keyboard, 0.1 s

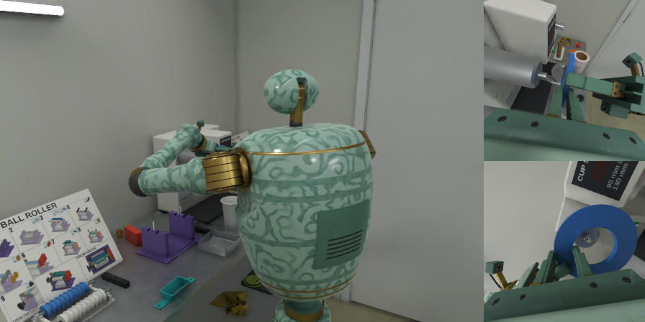R -99 415 1541, -87 -2 50, 24 86 44, 33. L -119 420 1520, 39 58 71, 88 0 -48, 10. Base. Camera 1520, 0 28 96, 100 1 0

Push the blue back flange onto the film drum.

R> f1 z23 L> x9
